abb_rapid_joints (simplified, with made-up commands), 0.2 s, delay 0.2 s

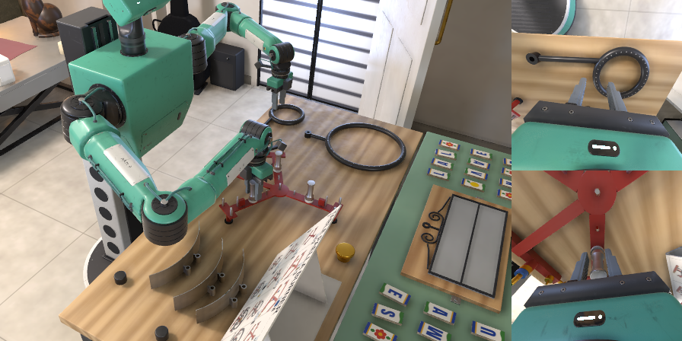R joints 80 23 -85 112 82 -95 18, 477 -24 77, 1 -2 -100, 94 -34 1, 32. L joints 94 106 -98 136 -94 88 22, 315 474 89, 0 0 -100, 13 99 0, 40. Torso joints 562. Base. Camera 968 -973 1006, -36 70 -62, 88 48 3
T_ROB_R: MoveAbsJ [80.1,23.4,-84.7,112.0,81.5,-95.5,17.6], v10, fine, tool0;
T_ROB_R: g_MoveTo 32.0;
T_ROB_L: MoveAbsJ [94.3,105.7,-98.0,135.5,-93.7,87.9,22.4], v10, fine, tool0;
T_ROB_L: g_MoveTo 40.5;
Set_torso [561.6];
Set_base [0.0,0.0,0.0];

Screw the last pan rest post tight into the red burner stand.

T_ROB_R: MoveAbsJ [82.6,23.5,-86.9,112.0,83.3,-93.6,-32.0], v50, fine, tool0;
T_ROB_L: MoveAbsJ [94.5,105.7,-97.6,135.5,-93.3,88.3,22.4], v10, fine, tool0;
Set_torso [559.0];
Set_base [-0.1,0.1,0.0];
